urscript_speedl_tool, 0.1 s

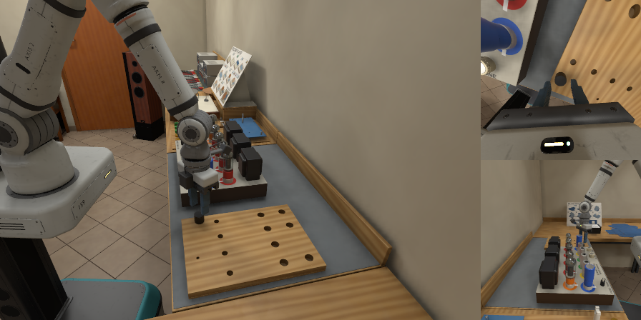R -97 456 575, 0 100 0, 69 0 -72, 39. Base. Camera 532, 1 48 88, 100 -3 0

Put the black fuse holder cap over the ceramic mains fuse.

speedl(in_tool([0.000, 0.000, 0.090, 0.00, 0.00, 0.00]), a=5)
rq_move(164)
set_base([0.000, 0.000, 0.00])
